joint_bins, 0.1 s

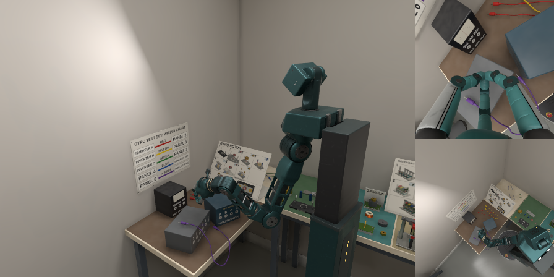R joints -59 13 128 -49 -78 -166, 433 268 182, 61 -6 -79, -76 -32 -57, 0, tips 0 -7 153, 6 4 153, -6 4 154. Torso joints 632. Base. Camera -456 961 867, 72 -62 -31, -67 -74 -4

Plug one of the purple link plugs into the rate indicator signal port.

136 148 102 131 120 138 0 128 128 128 128 128 128 128 128 128 128 128 128 128
